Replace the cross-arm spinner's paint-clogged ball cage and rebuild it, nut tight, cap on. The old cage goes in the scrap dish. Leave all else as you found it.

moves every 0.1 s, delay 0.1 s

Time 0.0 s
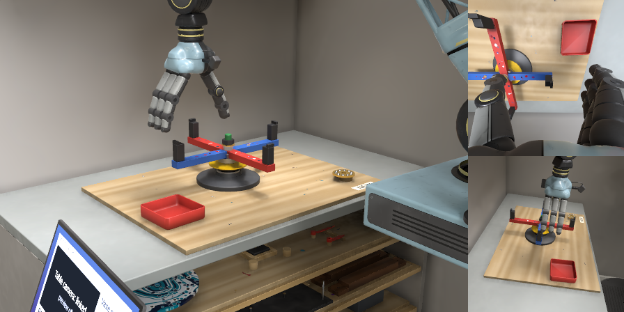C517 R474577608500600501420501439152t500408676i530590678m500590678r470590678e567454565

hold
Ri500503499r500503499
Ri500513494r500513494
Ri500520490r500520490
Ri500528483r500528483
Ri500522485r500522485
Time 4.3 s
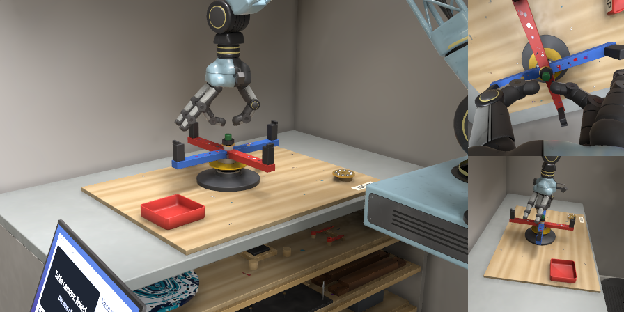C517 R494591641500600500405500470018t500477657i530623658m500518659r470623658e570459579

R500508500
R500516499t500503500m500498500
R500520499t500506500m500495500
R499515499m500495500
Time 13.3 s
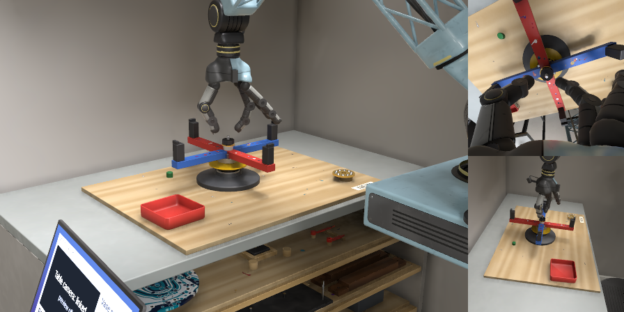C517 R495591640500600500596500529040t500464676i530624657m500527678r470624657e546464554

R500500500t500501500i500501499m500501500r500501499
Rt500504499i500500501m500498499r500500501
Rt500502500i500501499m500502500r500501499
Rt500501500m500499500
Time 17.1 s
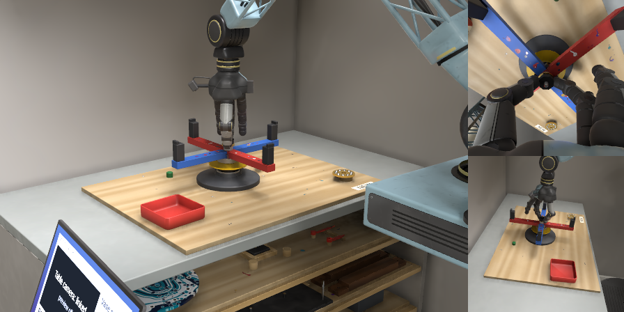C517 R495600640500600500499500600022t500476675i530595677m500522678r470595677e553463566

R501498501500449501500
R501498501500449500500
R501498501500450500500
R501498501500450500500e512499512
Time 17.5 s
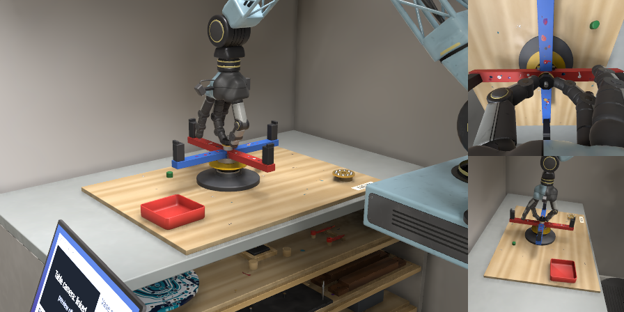C517 R495600640500600501434500575022t500476675i530595677m500522678r470595677e559462573

R501498500500449500500
R501498500500449500500
R501498500500450500500
R501498500500450500500
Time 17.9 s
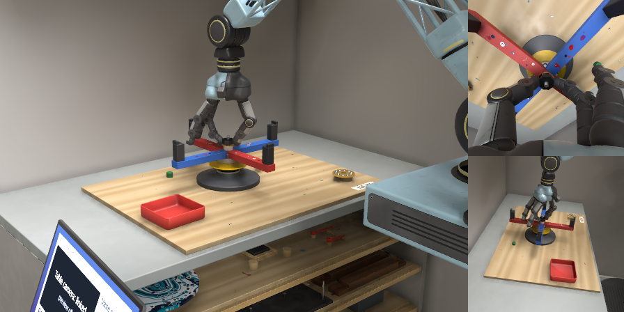C517 R495600640500600501401500514022t500477675i530595677m500522678r470595677e564462578

R501498500500449500500
R502498500500449500500
R502498500500450500500
R502498500500450500500
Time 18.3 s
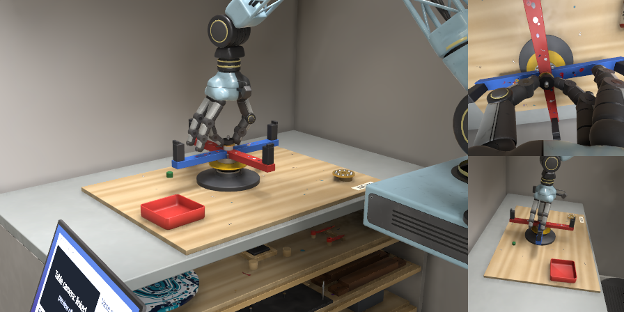C517 R495600640500600501415500447022t500477675i530595677m500523678r470595677e570462584

R502498500500449500500
R502498500500449500500
R502498500500450500500
R502498500500450500500
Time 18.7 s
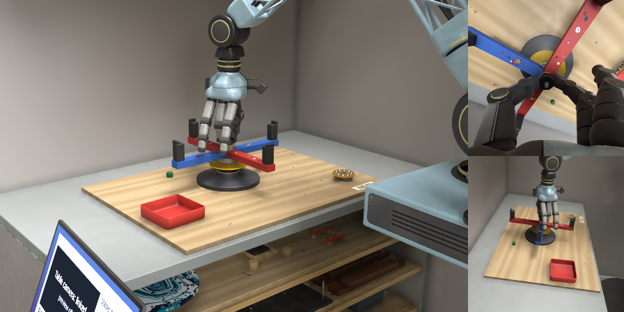C517 R495599640499600500470500405022t500477675i530595677m500522678r470595677e576463590

R502498500500449500500
R502498500500449500500
R502498500500450500500
R503498500500450500500t500527488m500457477e512505513
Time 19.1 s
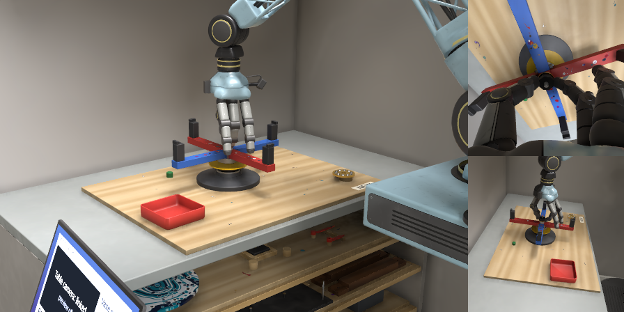C517 R494599640500600500539500408022t500477675i530595677m500522678r470595677e581466597

R503498500500458500500t500513495m500478492
R503498500500471500500t500501500m500500501
R503498500500497500500t500500499m500501500
R502499500500526500500t500500499
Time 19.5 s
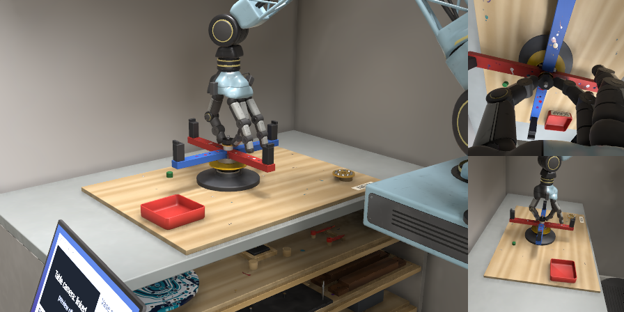C517 R495599640500600500579500439026t500474676i530595677m500523679r470595677e585468602

R501500500500546500500t500501499m500501499
R500500499500553499500t500500499m500501500
R501500499500553499500t500497500i500504498m500505500r500504498
R500500499500552500500t500496500i500517491m500505500r500517491
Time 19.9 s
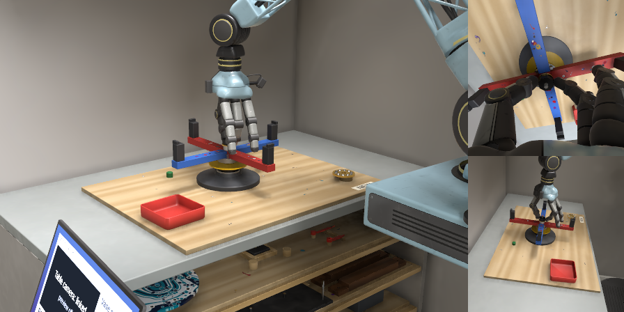C517 R495599641500600500530500405029t500473675i530595677m500525678r470595677e582466598

R500500500500551500500i500519489m500505499r500519489
R500500500500551499500i500516490m500501500r500516490
R499500500500551499500i500512491r500512491
R499499499500551500500i500511491r500511491
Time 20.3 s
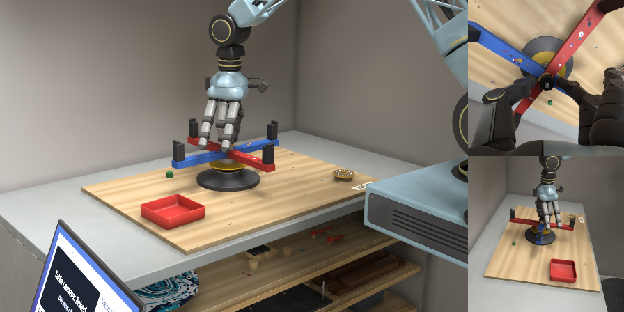C517 R495599640500600500460500408037t500469676i530614666m500530678r470614666e576463591

R500499500500551500500i500509493r500509493
R501500500500552500500
R500500500500552499500
R500500500500551500500i500501499r500501499
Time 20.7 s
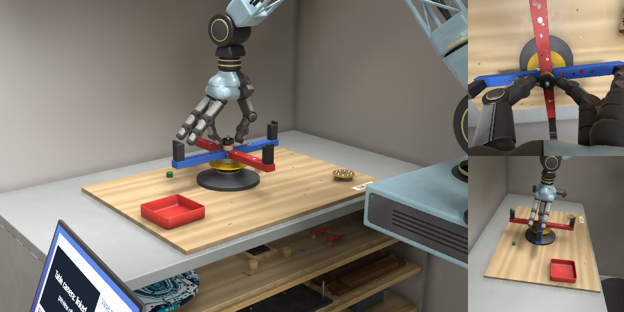C517 R495599640500600500410500457036t500469676i530624657m500529678r470624657e571462585

R500499500500551500500
R500500500500551500500
R500500499500551499500
R500500499500551500500
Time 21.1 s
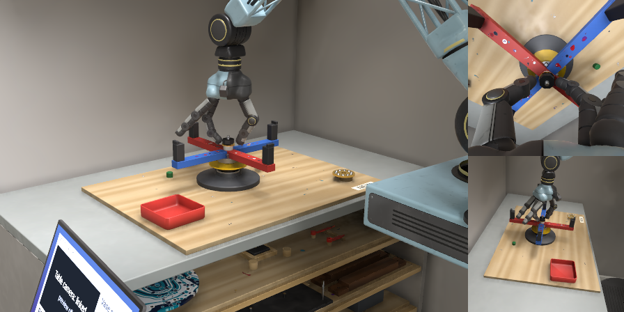C517 R495599640500600500404500527036t500469676i530625657m500529678r470625657e565461579

R500500500500551500500
R500499500500551500500
R500500500499551500500e483503483
R500500500500551500500
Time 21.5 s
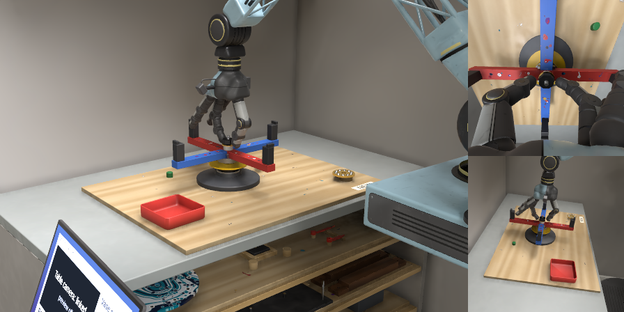C517 R495599640500600500445500584036t500469676i530625657m500529678r470625657e560462573

R500500500500551500500
R499500500500551499500
R500500500499551499500
R500500499500551500500
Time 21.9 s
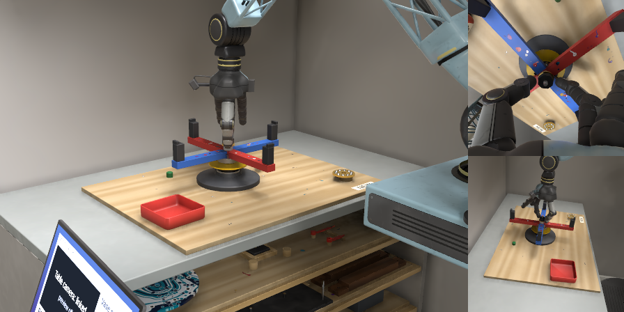C517 R495599641500600500513500599036t500469676i530625657m500529678r470625657e554463566

R500500500500551500500
R500500500500551500500
R499501500500551500500
R500501500500551499500
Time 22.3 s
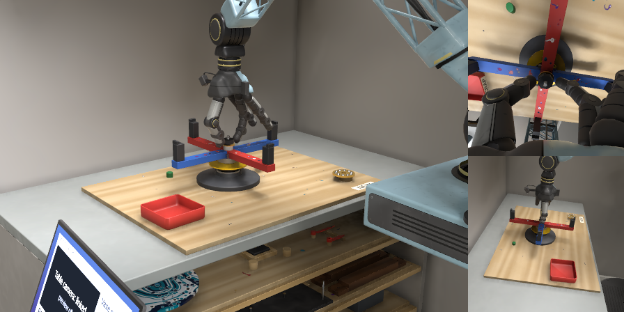C517 R495599640500600500575500566036t500469676i530625657m500529678r470625657e548465560

R500499499500550499500m500499500
R500499500500540500500t500504500m500495500
R500500500500526500500
R501500501500512500500t500504500m500495500
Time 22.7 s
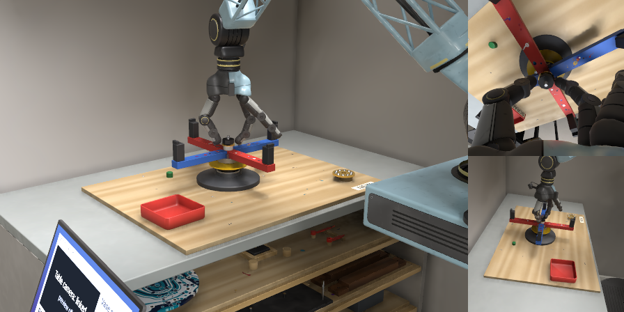C517 R495599640500600500600500510033t500471676i530625657m500526678r470625657e542468554

R500500501500504500500t500504500m500495500
R500500500t500499500m500495500
Rt500507498i500498502m500487496r500498502
Rt500519493i500493506m500471487r500493506
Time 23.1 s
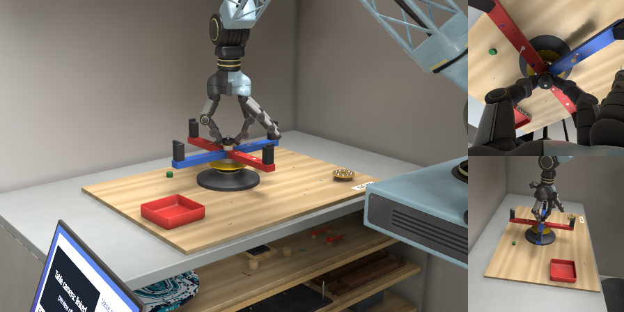C517 R495599640500600500600500503027t500472676i530625657m500523679r470625657e541469554

Rt500529487m500458476
Rt500529487i500492506m500458476r500492506
Rt500529487i500492506m500457476r500492506
R500499500500499500500t500527488i500492506m500459478r500492506
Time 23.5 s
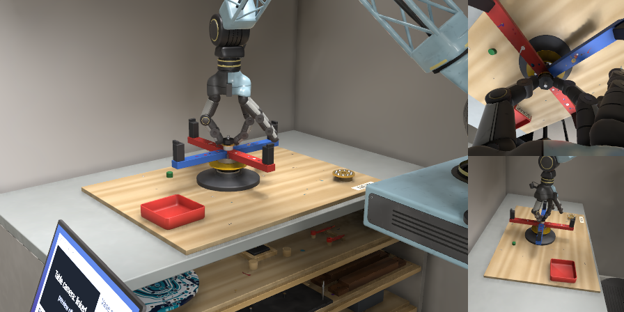C517 R495599640500600500600500503023t500475675i530617664m500521677r470617664e541469554

R500499500500484500500t500522491i500492505m500465483r500492505
R500499500500465500500t500519493i500492505m500470487r500492505
R500499500500452500500t500516495i500492505m500474489r500492505
R500499500500448501500t500515495i500492505m500476490r500492505
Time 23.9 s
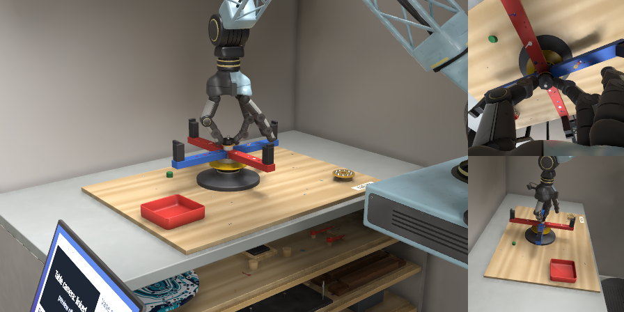C517 R495599641500600500594500533023t500475675i530607670m500521678r470607670e543468556

R500499499500448501500t500513496i500492504m500479492r500492504
R500499499500448501500
R501499499500449500500t500512497i500496502m500481493e513495513
R501499499500449500500i500496502r500496502
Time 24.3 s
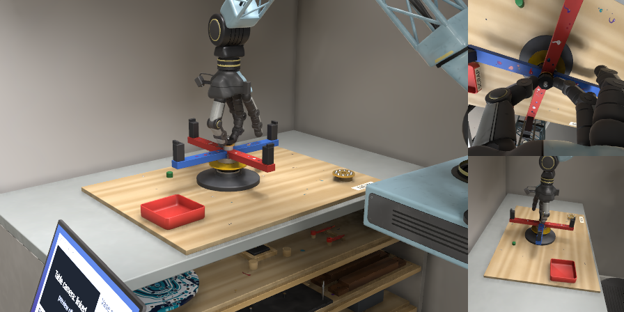C517 R495599640500600500549500587024t500475675i530598675m500522678r470598675e549464562

R501500499500449500500
R501500500500448500500t500511496m500481493r500497501
R501500500500448500500i500499500
R501500500500449500500
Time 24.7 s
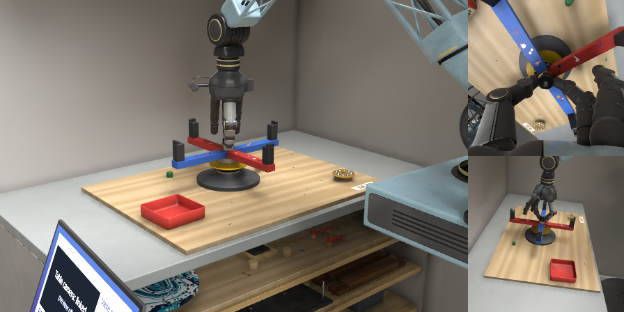C517 R495599640500600500480500598024t500475676i530595677m500522678r470594676e555463568

R502500500500449500500
R501500500500449500500
R502499500499449500500
R502499500499449500500
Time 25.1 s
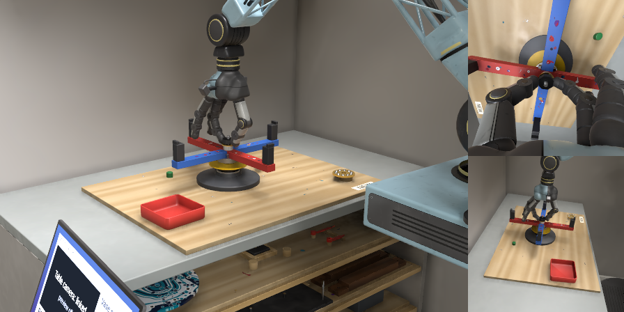C517 R495599640500600501421500561024t500475675i530594676m500522678r470594676e561462574

R502500500500448500500
R502499500500448501500
R502500500500449500500
R502500501500449500500
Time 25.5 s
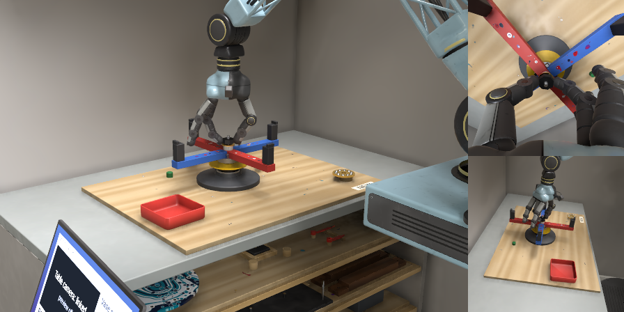C517 R495599640500600500400500493024t500475675i530594676m500523678r470594676e567462580

R501499501500449500500
R502500501500449500500
R502500501500449500500e512503514
R502499501500448500500
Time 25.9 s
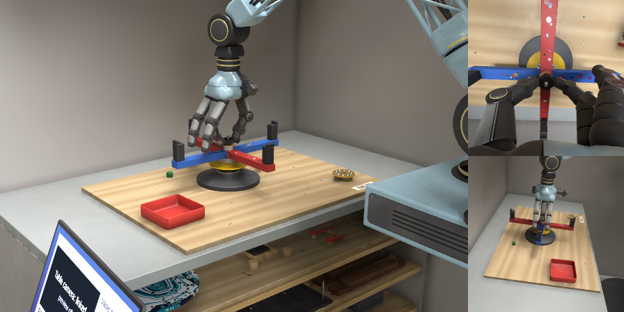C517 R495599640500600500429500430024t500475675i530594676m500523678r470594676e572462586

R502500501500448500500
R502500501500449500500
R501500500500449500500
R501500500500449500500
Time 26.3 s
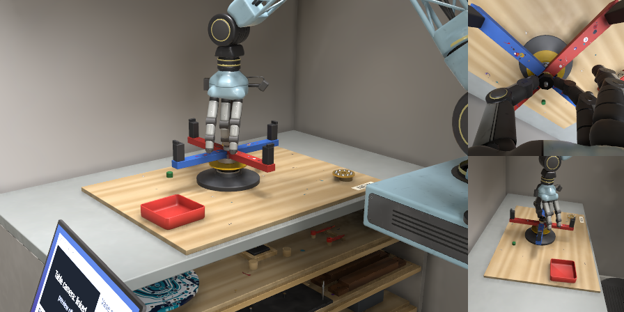C517 R495599640500600500493500400024t500475675i530594676m500523678r470594676e577464592

R502500501500449500500
R502500500500449500500
R502500500500451500500t500508498m500485495
R502500500500462500500t500503499m500495498
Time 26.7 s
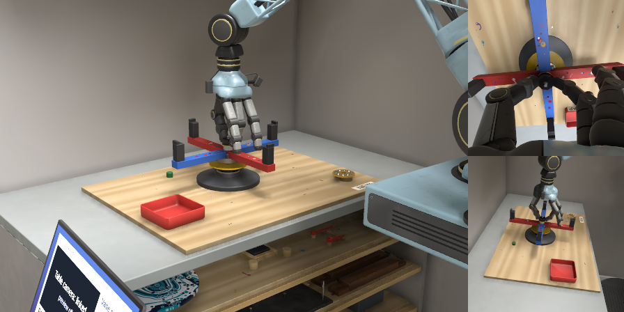C517 R495599640500600500560500420024t500475675i530594676m500522678r470594676e583467599

R501500501500480500500t500501500m500501500
R501500500500509500500t500500499
R501500500500535500500m500501500
R501500499500550500500t500499500m500501500
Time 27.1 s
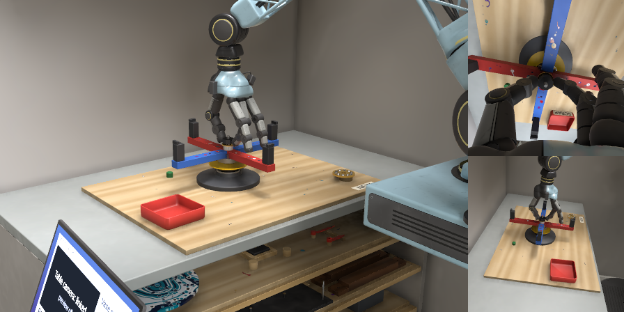C517 R495599640500600500570500429028t500473676i530594676m500524678r470594676e585468602

R500500499500552500500t500497500m500503500
R500500500500552500500t500496500m500504500
R500499500500552500500m500504500e483493481
R500500500499552500500t500499500i500504498m500502500r500504498
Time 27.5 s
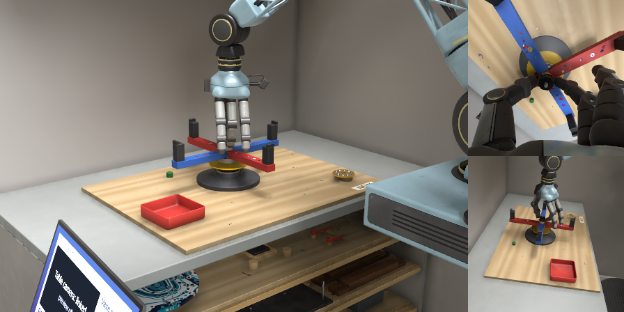C517 R495599640500600500506500400034t500470676i530594676m500527679r470594676e580465595

R500500500499551499500i500516492r500515492
R500500500500551499500i500520489r500517491
R500499500500551499500i500519488r500516490
R500499499500551500500i500513490r500514490
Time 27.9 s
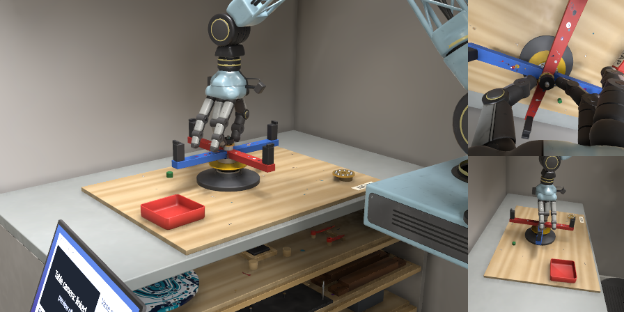C517 R495599640500600500439500421036t500469675i530611668m500529679r470609669e574463589

R501500500500551500500i500510492r500512491
R500500500500551500500i500507494
R499500500500551499500r500506495
R500500500500552499500i500502498
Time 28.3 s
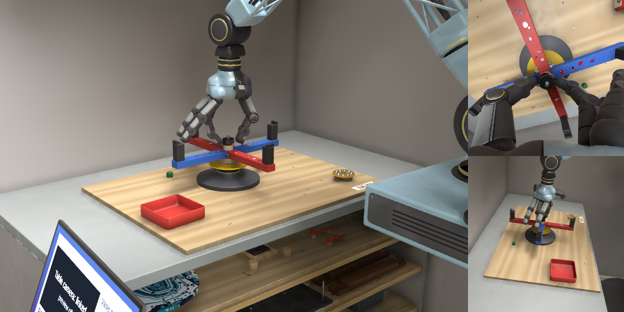C517 R495599640500600500402500480036t500469675i530623658m500529679r470622659e569462583

R500500500500552500500
R500499500500551500500
R500499500500551500500
R500500499500551500500
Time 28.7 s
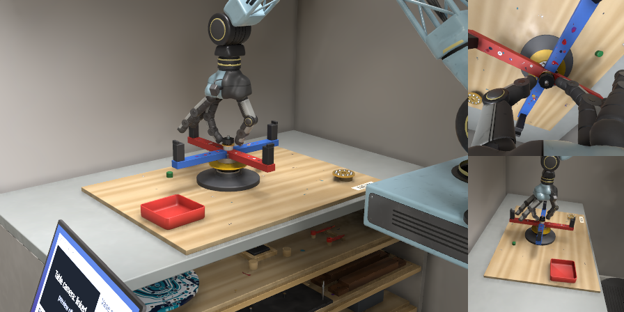C517 R495599640500600500413500550036t500469675i530624657m500529679r470624657e564461577

R499501499500551500500e483502482
R500500500500551499500
R500500500500551499500
R500500500500551500500
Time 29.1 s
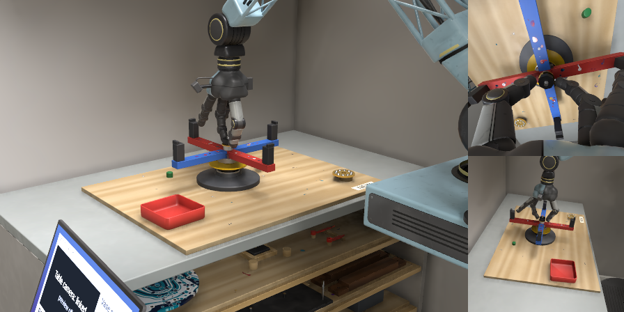C517 R495599640500600500467500595036t500469675i530624657m500529679r470624657e557462570

R500500500500551500500
R500500500500551500500
R500500500500551499500
R500500499500551500500
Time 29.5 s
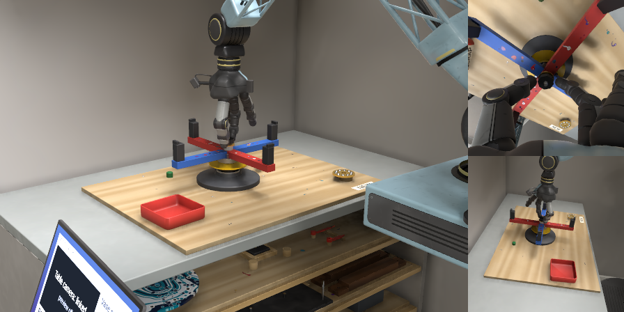C517 R495599640500600500537500593036t500469675i530624657m500529679r470624657e552464564

R500500500500551500500
R500501500500551500500
R500500500499551499500
R500500500499547500500t500502500m500496499
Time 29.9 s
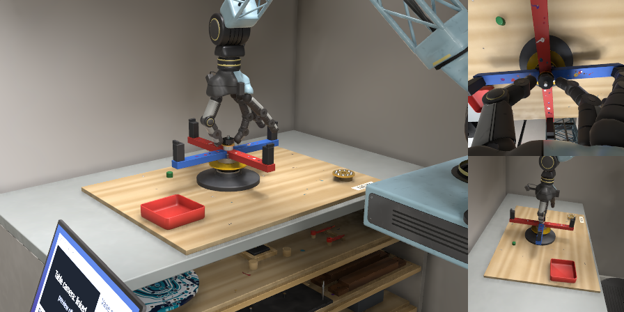C517 R495599640500600500589500545036t500469675i530624657m500529679r470624657e546466558

R500500500500534500500t500504500m500494499
R500500500500520500500e491505491
R500500500500509499500t500504500m500495500
Rt500504500m500501500
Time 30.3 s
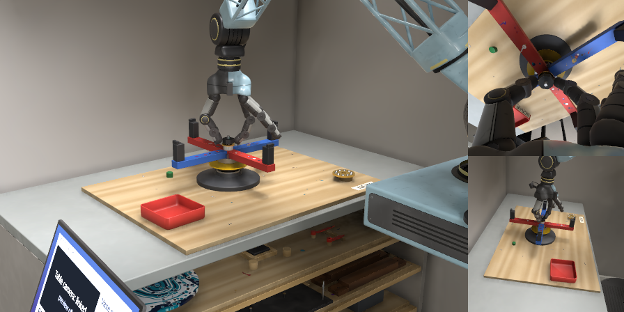C517 R495599640500600500600500504028t500473675i530624657m500524678r470624657e541468554

R500500500t500504500m500501500
Rt500502499i500499501m500494498r500499501
Rt500506498i500494505m500487496r500496504
Rt500510496i500493506m500481493r500493506
Ri500492506m500483494r500492506
